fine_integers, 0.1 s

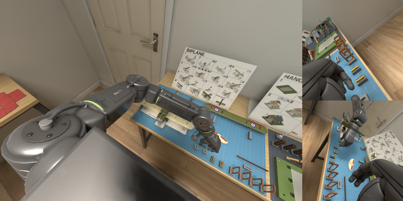R 301 -450 1045, -1 0 -100, 50 87 -1, 50, tips 13 8 104, 20 70 105, 5 70 105, -8 34 55, -18 33 50. L 374 -119 869, -11 1 -99, -1 100 1, 4, tips 15 -26 90, 15 -49 90, 5 -37 61, -8 -34 55, -17 -33 49. Base. Head 32 53. Camera 116 37 1435, 52 32 -79, 52 -85 0
30124,-45000,104495,-8125,-30304,73,4988,1255,779,10416,1965,7011,10533,495,7042,10491,-796,3381,5548,-1803,3290,4994,37385,-11905,86865,189,-30266,-170,438,1459,-2570,8971,1546,-4881,9003,537,-3654,6137,-801,-3372,5510,-1749,-3300,4947,0,0,0,5517,9164

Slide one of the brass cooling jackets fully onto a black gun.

30115,-45013,104485,-8124,-30304,56,5025,1252,787,10417,1942,7061,10531,493,7033,10490,-802,3385,5465,-1788,3292,5003,36561,-16878,85200,42,-30010,-36,652,1433,-2598,9023,1453,-5254,9178,536,-3656,6266,-807,-3351,5597,-1759,-3302,5032,6,6,-1,5511,9163
